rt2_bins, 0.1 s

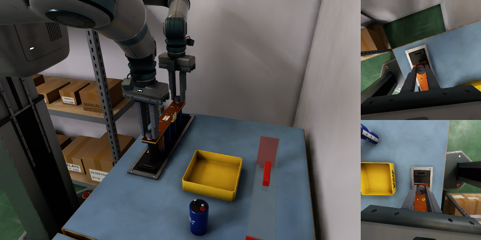R 447 -50 121, 0 0 -100, -97 25 0, 29. L 476 205 120, 0 0 -100, 96 -27 0, 29. Base. Camera 699 -665 557, -21 83 -52, 97 22 -3

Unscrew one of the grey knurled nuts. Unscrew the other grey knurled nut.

0 128 128 128 128 128 128 254 128 128 128 128 128 128 254 128 128 128
